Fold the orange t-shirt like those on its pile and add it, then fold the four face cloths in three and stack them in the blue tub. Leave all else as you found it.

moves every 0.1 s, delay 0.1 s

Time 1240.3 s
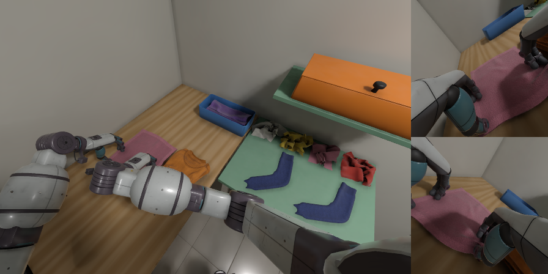C551 R432668336501600503536497593022t522542651i530587654m506581654e531642289 L388668359501600502454502411053t521479653i530406655m505406655e375634227 E493551

Rt500496501i500501500
Rt500497501m500498500 Li500501500m500501500
R499502500500499500500t500506499i500495499m500496499 Lt500498500i500505500m501504500
R500502501500497500500t502518495i500487498m500492498e506497508 L500506501t500495500i500506500m501505500
R500502502499497500500t503528489i500480495m500489496e508496510 L500505502i500506500m500505500
R501502503499497500500t503525490i500483495m500490497 L501505503t500495500i500506500m500505500
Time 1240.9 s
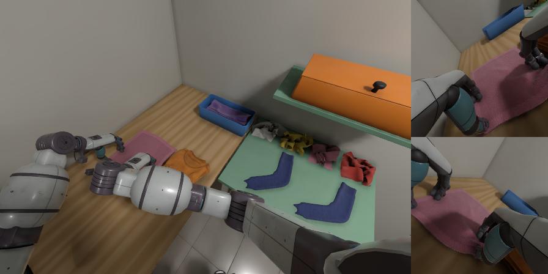C551 R432668336501600503533497594006t523551649i530580653m506575653e533641291 L388668360501600502455502411048t521479653i530411655m506410654e375634228 E493551

Ri500487496m500491497 L501505503t500500499i500506500m500505500
R500501502 L501505503i500506500m500505500
R500501502t501519492i499486496m501491497 L501505503i500506500m500505500
R500502502t501520491i499485495m501490497 L501504503t500498500i500507499m500505500
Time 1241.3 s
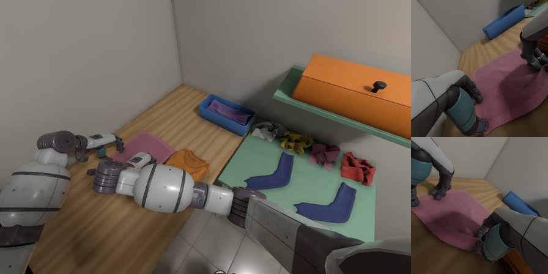C551 R432668337501600502532497595000t524554649i530577653m506572653e534641292 L389668361501600502455502411043t521480653i530417655m506416654e376634229 E493551

R501502502 L501504503t500498501i500507500m500505500
R501502502t502521491i500484495m500489496 L501504503i500506500m500505500
R501502502 L501505503i500505500m500505500
R500502503t502522490 L502505503i500507500m500505500
